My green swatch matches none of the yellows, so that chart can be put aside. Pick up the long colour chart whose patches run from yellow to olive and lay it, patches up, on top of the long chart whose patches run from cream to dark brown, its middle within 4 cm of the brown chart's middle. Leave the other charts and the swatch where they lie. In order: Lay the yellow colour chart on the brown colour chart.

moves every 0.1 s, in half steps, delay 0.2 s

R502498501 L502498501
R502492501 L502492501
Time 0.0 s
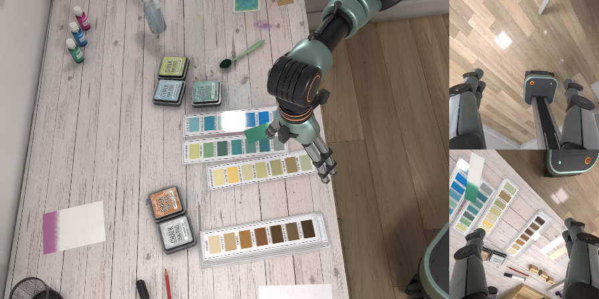C558 R503750396500600500574500433126t500425646i512574647m488574647e548702462 L606750259500600500426500568126t500575645i512426647m488426647e657719314

R502478501e499484496 L502480500e500480498
R502464500e501468496 L502466500e500464498
R504460499e503464495 L504460499e500456500
R504468501e503474495 L504470501e500468500
hold
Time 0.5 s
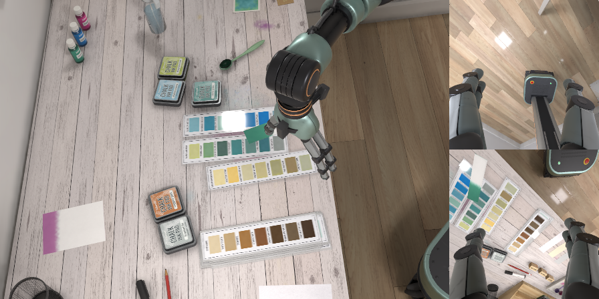C558 R503744396500600500574500433126t500425646i512574647m488574647e547696462 L606744259500600500426500568126t500575645i512426647m488426647e657713314

hold
hold
hold
hold
R501508504499494504500t500505500i500495500m500495500
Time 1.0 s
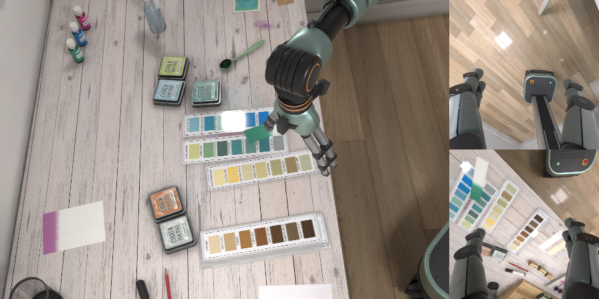C558 R503742396500600500574500433126t500425646i512574647m488574647e548695462 L606743259500600500426500567126t500575645i512426647m488426647e657711314

R496522507498488509500t500512500i500488500m500488500
R488538511500480515500 L502498501
R485548514499474519500t500510499i500490499m500490499
R485552516499470521500t500507500i500489500m500489500
R484552520501470520500t500506500i500489500m500489500
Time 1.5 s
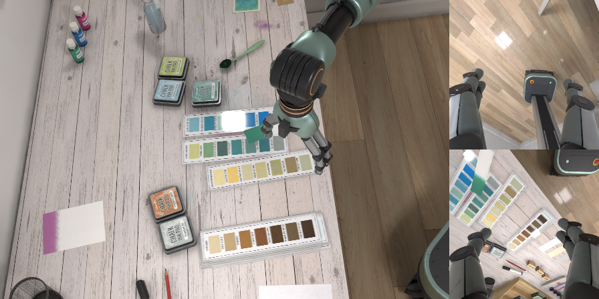C558 R500750398491600499582506443106t500437646i512561647m488561647e551696464 L606743259500600500426500568126t500575645i512426647m488426647e657711314

R487550522501468520500t500506500i500488500m500488500
R489546523501468522500t500506500i500489500m500489500
R489544523503468522500t500507500i500488500m500488500
R491542523505468521500t500508500i500488500m500488500
R495540522505468519500t500509500i500488500m500488500
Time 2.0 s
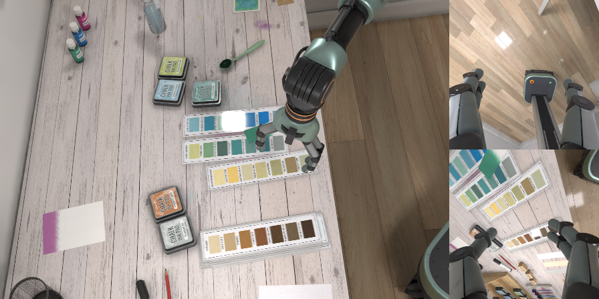C558 R495763404474596495592523468080t500447646i512544647m488544647e557697470 L606743259500600500426500568126t500575645i512426647m488426647e657711314

R496538524505468519500t500509500i500488500m500488500
R498534523505468519500t500509500i500488500m500488500
R500534523507466519500t500509500i500488500m500488500
R501532522507468519500t500512500i500489500m500489500
R504530524507468519500t500512500i500494500m500494500
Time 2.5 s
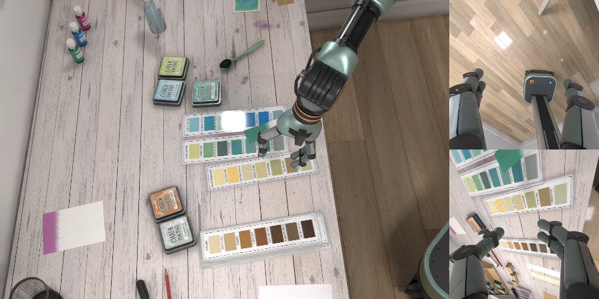C558 R493774409460591490592540497049t500460646i512526647m488526647e564697475 L606743259500600500426500568126t500575645i512426647m488426647e657711314

R506528523506468517500t500512500i500496500m500496500
R505528521508470516500t500509500i500499500m500499500
R506534515507476513500t500507498i500493498m500493498
R504538509504484509500t500504500i500499500m500499500
R503534505501492504500t500506498i500496499m500496499
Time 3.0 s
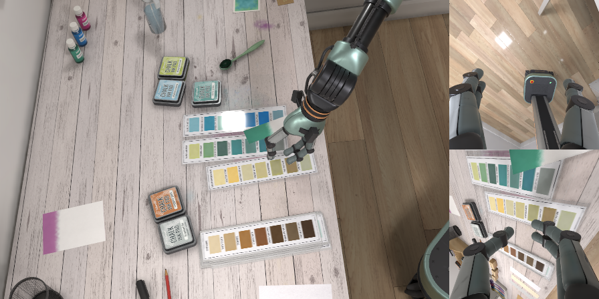C558 R494783415451585484582552525023t500477645i512517646m488517646e570698478 L606743259500600500426500567126t500575645i512426647m488426647e657711314

R503526503500496502500t500513496i500492497m500492497
R502512500t500501500i500502500m500502500
Ri500504501m500504501
hold
hold
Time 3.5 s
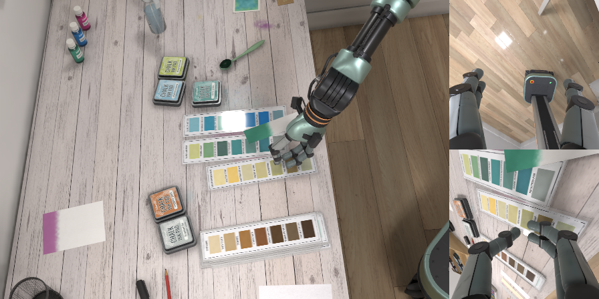C558 R494788415450585483580553528017t500482644i512516646m488516646e573702476 L606743259500600500426500568126t500575645i512426647m488426647e657711314

hold
hold
R502496501
R504494501
hold
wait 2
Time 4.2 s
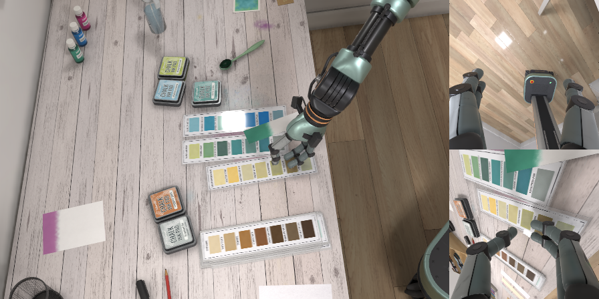C558 R494788415450585483580553528022t500480645i512518646m488519646e573702476 L606743259500600500426500568126t500575645i512426647m488426647e657711314

R500500502
R500504500
R500508500
R502510500
R502510500
R502510500
R502508500
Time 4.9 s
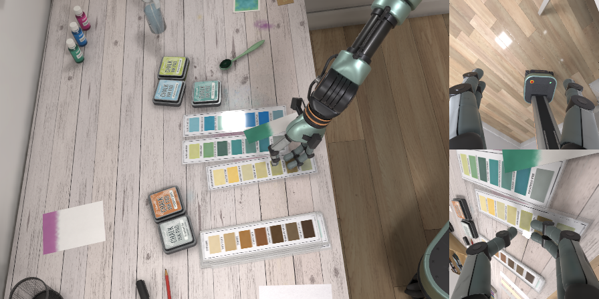C558 R494790415450585483580553528022t500480645i512519646m488519646e574704474 L606743259500600500426500568126t500575645i512426647m488426647e657711314

R502508500
R502498501
R502496501i500502501
Rm500502501
hold
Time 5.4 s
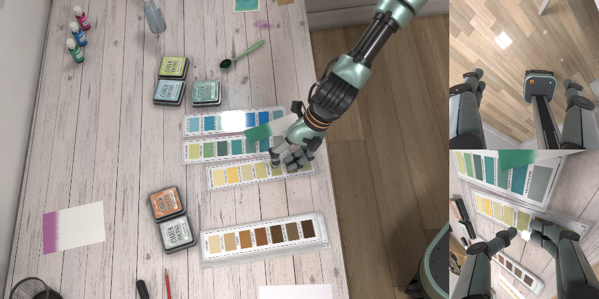C558 R494791415450585483580553528021t500480645i512518646m488518646e575704473 L606743259500600500426500568126t500575645i512426647m488426647e657711314

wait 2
R502500501
R502504501
R509504502i500502500
R519502503
R536502505i500503501
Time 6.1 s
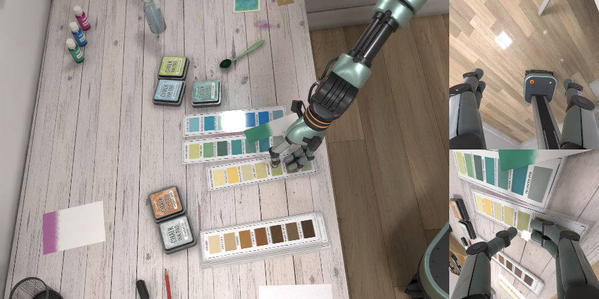C558 R494792415450585483580553528020t500480645i512517646m488517646e575704473 L606743259500600500426500568126t500575645i512426647m488426647e657711314

R553500507m500504501
R566500508i500504502
R570500509i500505502m500505501
R558502508
R541502506i500505501
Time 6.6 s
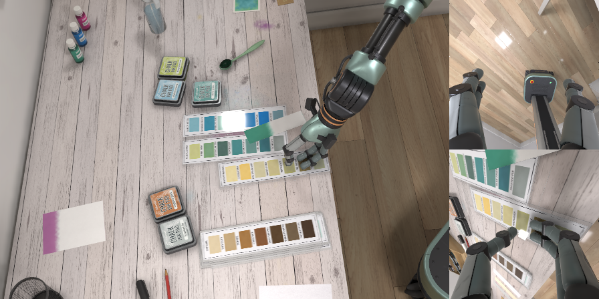C558 R505792416450585483580553528020t500480645i512517646m488517646e582703479 L606743259500600500426500568126t500575645i512426647m488426647e657711314

R521502503m500504501
Ri500505501
Ri500505501m500505501
hold
R502500501i500506502
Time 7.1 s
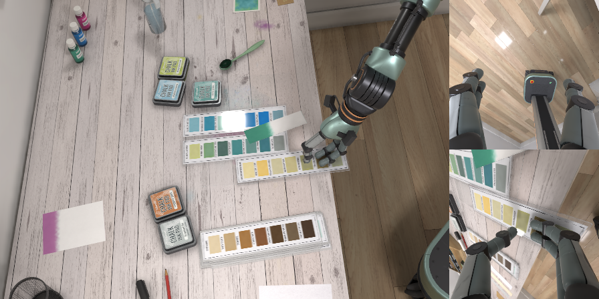C558 R512792417450585483580553528021t500480645i512518646m488518646e585702480 L606743259500600500426500568126t500575645i512426647m488426647e657711314

R502494501m500505502
R507486502
R524482504496502509500
R542480504492502518500i500499500m500498500
R564486507490500525500i500496499m500497499
R576492506491500529500m500496499
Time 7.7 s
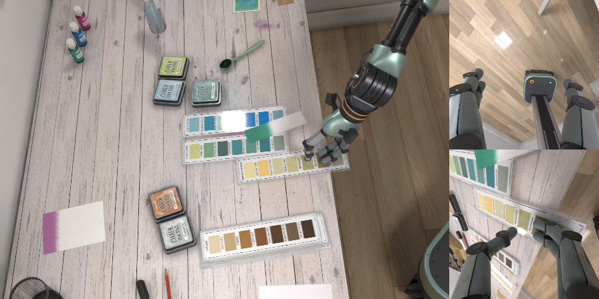C558 R515789418446582482578557526026t500480645i512523648m488523648e590700483 L606743259500600500426500568126t500575645i512426647m488426647e657711314

R574498506491500529500i500497499
R561500503492500525500
R550504504493500522500
R540506504493500522500
R530510503493500522500
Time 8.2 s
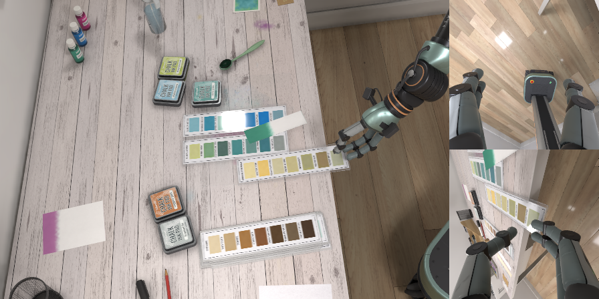C558 R532788419428565476562576521022t500480645i512519647m488519647e613700481 L606743259500600500426500567126t500575645i512426647m488426647e657711314

R517514502491500523500
R509516502491500523500
R507518502492498525500
R507520502492498525500
R507522502490500527500
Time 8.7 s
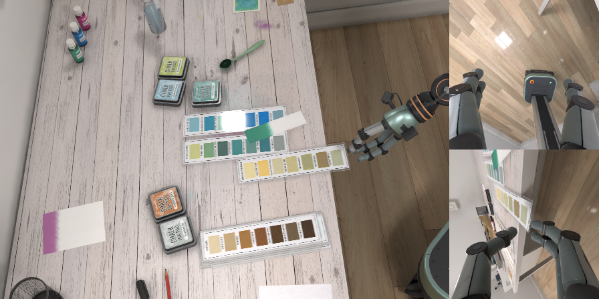C558 R537792419418550473547587515022t500480645i512519647m488519647e622704474 L606743259500600500426500568126t500575645i512426647m488426647e657711314

R494520501489500532500
R479518499488500536500
R464512497488498536500
R456508499487500532500
R461506501490500525500
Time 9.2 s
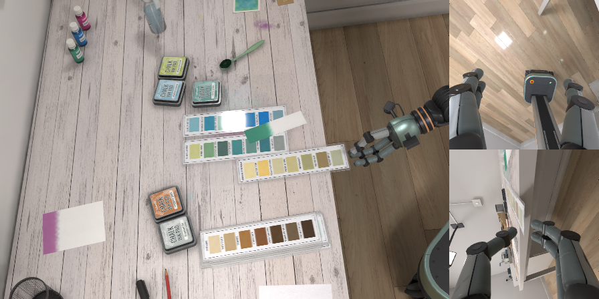C558 R533797419407519468518598506022t500480645i512519647m488519647e616715461 L606743259500600500426500568126t500575645i512426647m488426647e657711314

R473504500494500518500
R488502501499500511500
hold
hold
hold
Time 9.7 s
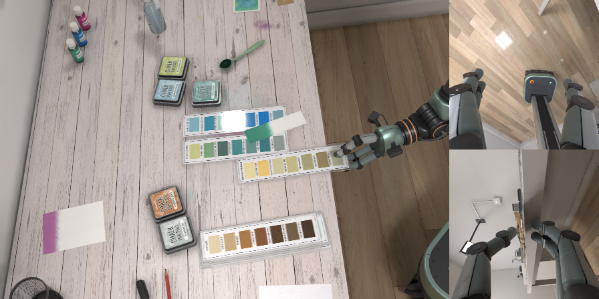C558 R526797419406504467503600501022t500480645i512519647m488519647e605720450 L606743259500600500426500568126t500575645i512426647m488426647e657711314

hold
hold
hold
R500500502
hold
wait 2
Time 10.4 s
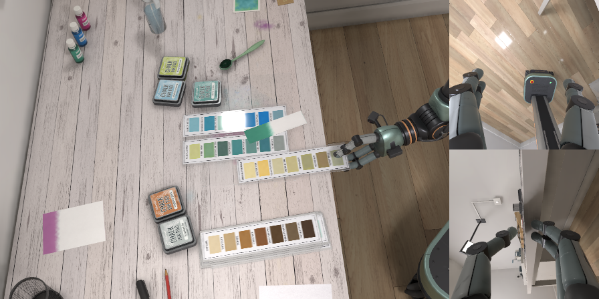C558 R526798419405504468504600502022t500480645i512519647m488519647e605720450 L606743259500600500426500568126t500575645i512426647m488426647e657711314

Rt500504501i500494500m500494500
hold
Rt500504500i500494500m500494500
Rt500506500i500494500m500494500
Rt500506500i500494500m500494500
Rt500505500i500494500m500494500
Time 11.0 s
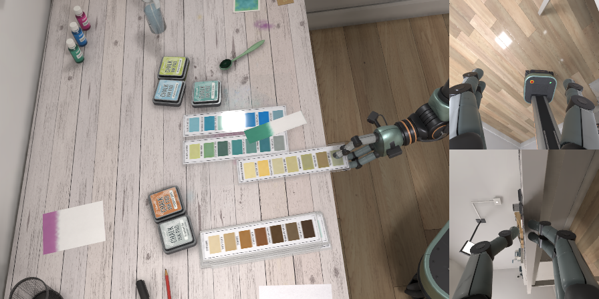C558 R526798419405504468504600502009t500486646i512512647m488511647e605720450 L606743259500600500426500568126t500575645i512426647m488426647e657711314

Rt500506500i500494500m500494500
Rt500506500i500495500
Rt500502499i500498499m500498499
Rt500505497i500495497m500494497
R502492501t500511494i500490495m500490495
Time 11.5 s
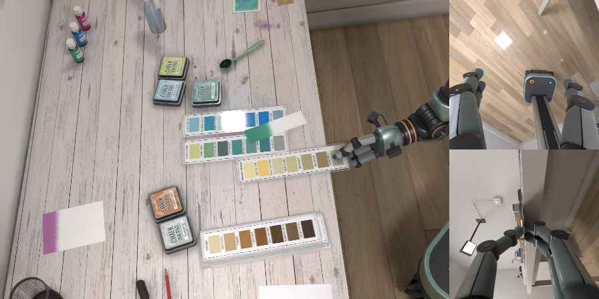C558 R526798419405504468504600502000t500491646i512506647m488507648e605720450 L606743259500600500426500568126t500575645i512426647m488426647e657711314

R502476501t500516492i500488494m500487494
R502460501t500515492
R500450500498500500500
R502454500
R502472500
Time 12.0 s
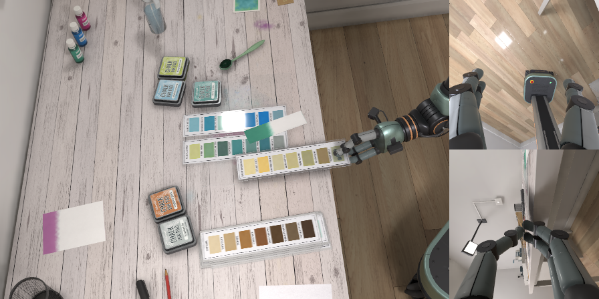C558 R526791419405504468504600501000t500493645i512505646m488505646e610717458 L606743259500600500426500568126t500575645i512426647m488426647e657711314

hold
hold
R500498484
R501498465
R503498439
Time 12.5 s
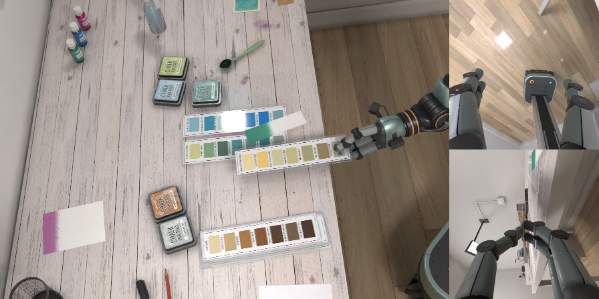C558 R526787417405504468504600501000t500493645i512505646m488505646e612715460 L606743259500600500426500567126t500575645i512426647m488426647e657711314

R505498422500498500500
R504498408
R504498402500496500500
R504500402
R505502404
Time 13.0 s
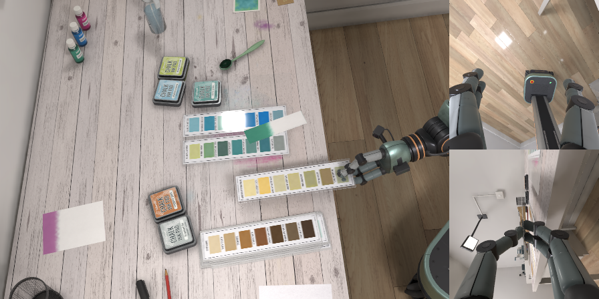C558 R527787397406504467504600501000t500493645i512505646m488505646e614720449 L606743259500600500426500568126t500575645i512426647m488426647e657711314

R503512415500498500500
R502526435
R501532465
R501532487
R502526501
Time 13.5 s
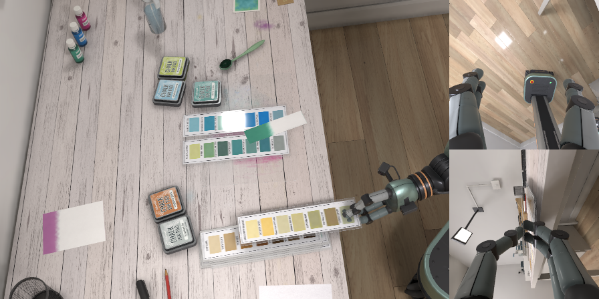C558 R528792378406503466503600501000t500493645i512505646m488505646e609723432 L606743258500600500426500568126t500575645i512426647m488426647e657711314

R501518504
hold
hold
hold
hold
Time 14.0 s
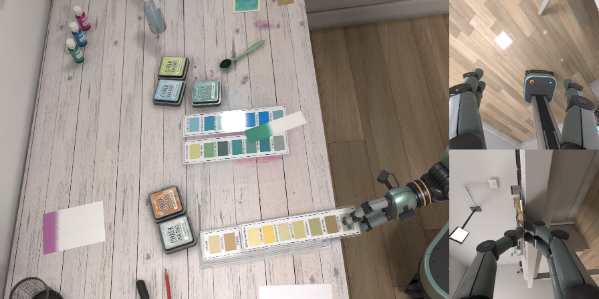C558 R528797378406504465504600501000t500493645i512505646m488505646e605724428 L606743259500600500426500567126t500575645i512426647m488426647e657711314

Rt500507497i500494498m500494498
Rt500501500i500499500m500499500
Rt500499500i500502500m500501500
Rt500497500i500503500m500503500
Rt500497499i500504499m500504499
Rt500492500i500508500m500510500
Rt500491500i500511500m500511500
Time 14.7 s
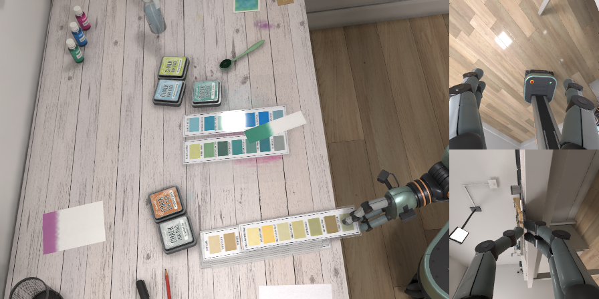C558 R528797378406504465504600501001t500489645i512508646m488508647e605724428 L606743259500600500426500567126t500575645i512426647m488426647e657711314

hold
hold
Rt500498500
R504500501501500498500
R511498503504498491500
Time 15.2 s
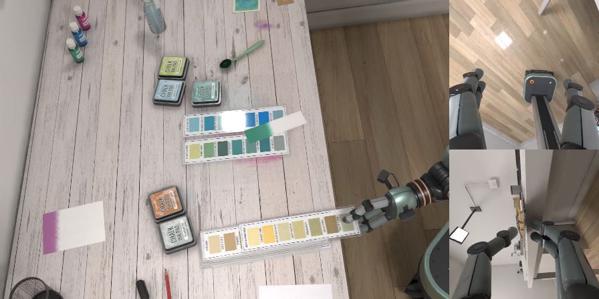C558 R528796378406504465504600501021t500480645i512519646m488518647e605724428 L606743259500600500426500567126t500575645i512426647m488426647e657711314

R522496505508496482500
R533494508510496475500
R539492509513496470500
R539492509513494468500
R531492507513496468500
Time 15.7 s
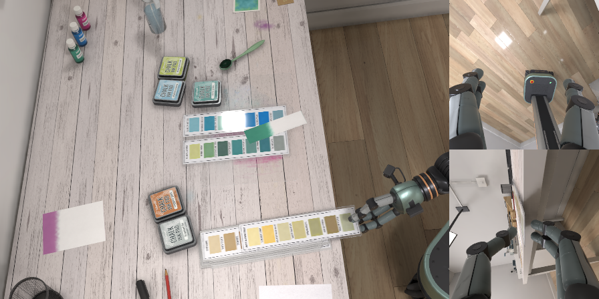C558 R534796379409523464521597509022t500480645i512519646m488519647e618721439 L606743259500600500426500568126t500575645i512426647m488426647e657711314

R517490504512500472500
R506488500508504475500
R500490500507506478500
R498490499507506478500
R496490499507506480500
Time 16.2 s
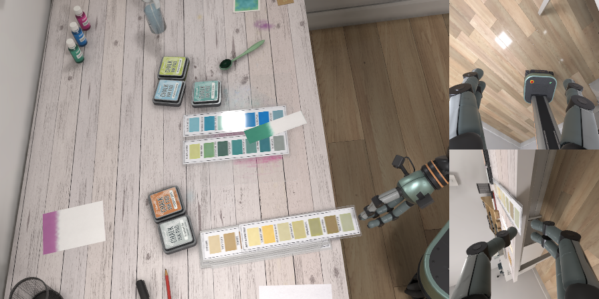C558 R538795380418547468544588517022t500480645i512519646m488519647e627717445 L606743259500600500426500568126t500575645i512426647m488426647e657711314

R494490500507508478500
R494492500508508475500
R494490500510508473500
R493488498511510470500
R493488498510512467500
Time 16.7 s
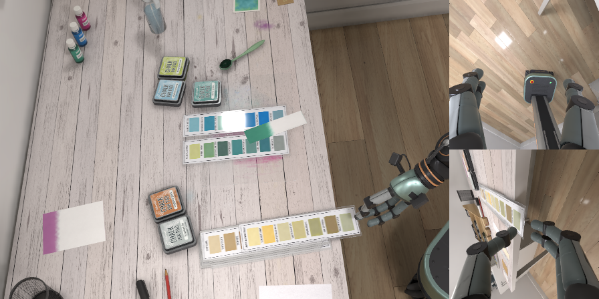C558 R536792380430568478565574519022t500480645i512519646m488519647e626717445 L606743259500600500426500568126t500575645i512426647m488426647e657711314

R491492498509514469500
R487494497508518473500
R487496499505520478500
R487498499502518485500
R482498500502510491500
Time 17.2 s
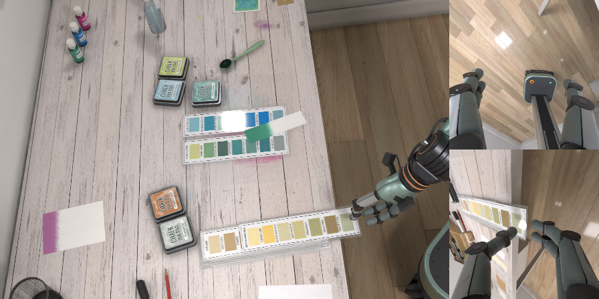C558 R534791379446584492583555512022t500480645i512519646m488519647e618720441 L606743259500600500426500568126t500575645i512426647m488426647e657711314

R473498499
R464498497
R464500495
R464498495
R464498497
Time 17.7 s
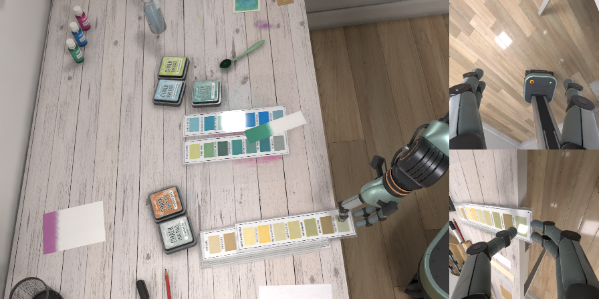C558 R526791378448585494584553510022t500480645i512519646m488519647e609722439 L606743259500600500426500568126t500575645i512426647m488426647e657711314

R464498497
R464498497
R466498496
R470498495
R481498499
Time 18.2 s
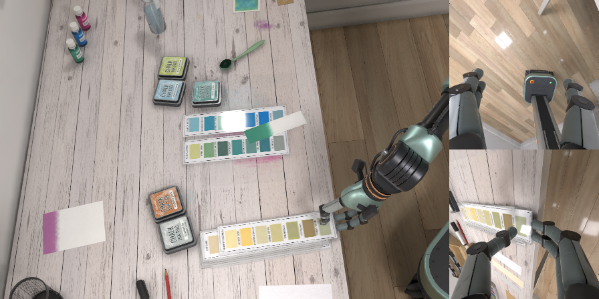C558 R517791377448585494584553510022t500480645i512519646m488519647e600723438 L606743259500600500426500568126t500575645i512426647m488426647e657711314

hold
hold
hold
hold
R513474501t500496500i500504500m500504500
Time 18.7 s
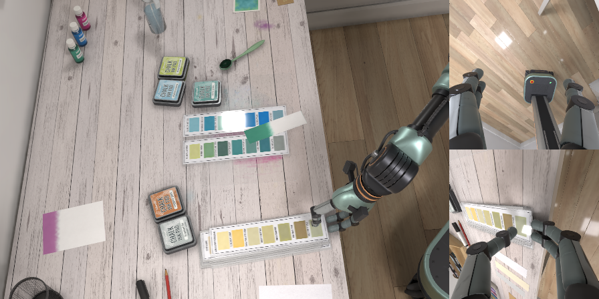C558 R514791377448585494584553510022t500480645i512519646m488519647e598723437 L606743259500600500426500568126t500575645i512426647m488426647e657711314

R521448501500500498500t500488500i500512500m500512500
R529422501500500490500t500480500i500520500m500520500
R532412502502502483500t500475500i500525500m500525500
R530414503503502481500t500473500i500527500m500528500
R525420502502500483500t500472500i500528500m500528500
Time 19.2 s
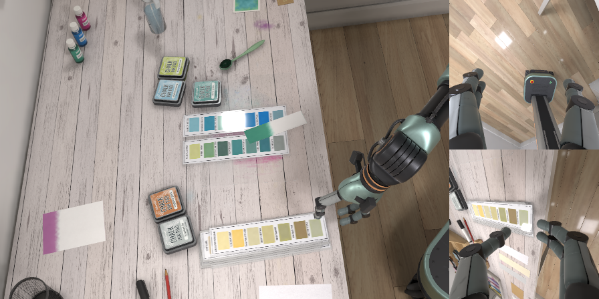C558 R520778377453588494587547510058t500461646i512537647m488536647e600723440 L606743259500600500426500568126t500575645i512426647m488426647e657711314

R519438501501500487500t500473500i500527500m500528499
R515456500502500491500t500483500i500517500m500517500
R509476502i500511499m500511499
Rt500495499
Rt500497500
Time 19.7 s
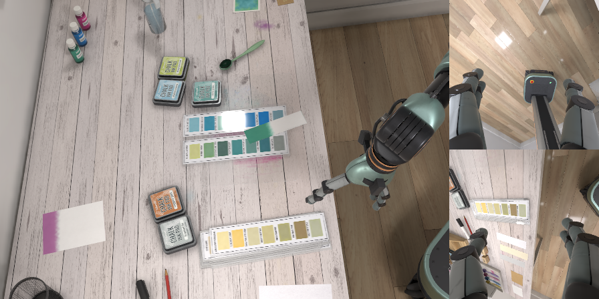C558 R524764377462592496592538511126t500428646i512571647m488572647e597723440 L606743259500600500426500568126t500575645i512426647m488426647e657711314

Rt500498500
hold
hold
hold
hold
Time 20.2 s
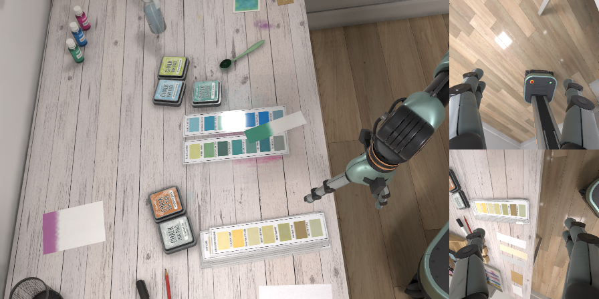C558 R524764377462592496592538511126t500425646i512574646m488574647e597723440 L606743259500600500426500568126t500575645i512426647m488426647e657711314

hold
hold
hold
hold
hold
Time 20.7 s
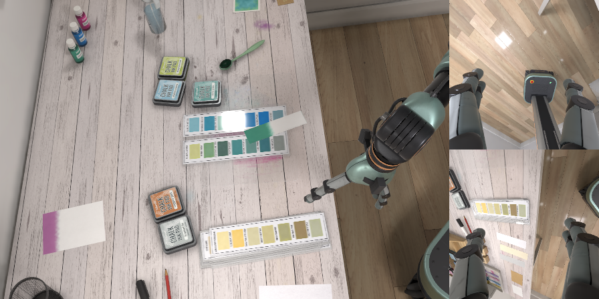C558 R524764377462592496592538511126t500425646i512574646m488574647e597723440 L606743259500600500426500568126t500575645i512426647m488426647e657711314

done
